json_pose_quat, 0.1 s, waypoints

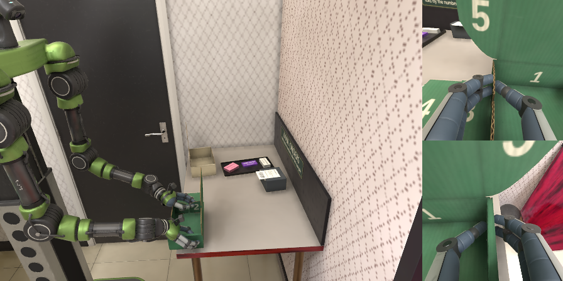R 582 -117 899, 79 -5 -61, 0 -100 10, 8, tips 0 -18 145, 12 9 145, -12 6 146. L 560 104 917, 93 -1 -37, 0 -100 0, 0, tips 0 9 144, 12 -6 146, -12 -5 145. Base. Camera 693 -974 1797, -2 89 -45, 100 -1 -6
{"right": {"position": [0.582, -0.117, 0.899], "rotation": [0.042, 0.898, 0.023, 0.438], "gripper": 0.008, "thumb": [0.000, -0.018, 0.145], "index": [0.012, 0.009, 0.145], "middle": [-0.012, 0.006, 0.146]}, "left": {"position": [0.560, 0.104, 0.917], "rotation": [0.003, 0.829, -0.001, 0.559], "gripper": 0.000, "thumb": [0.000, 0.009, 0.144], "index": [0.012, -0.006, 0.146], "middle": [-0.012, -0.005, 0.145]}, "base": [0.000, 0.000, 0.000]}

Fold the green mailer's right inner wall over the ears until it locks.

{"right": {"position": [0.582, -0.117, 0.898], "rotation": [0.039, 0.897, 0.024, 0.439], "gripper": 0.000, "thumb": [0.000, -0.016, 0.144], "index": [0.012, 0.007, 0.144], "middle": [-0.012, -0.002, 0.143]}, "left": {"position": [0.561, 0.104, 0.917], "rotation": [0.002, 0.829, -0.003, 0.559], "thumb": [0.000, -0.014, 0.132], "index": [0.012, 0.017, 0.133], "middle": [-0.012, 0.013, 0.136]}}
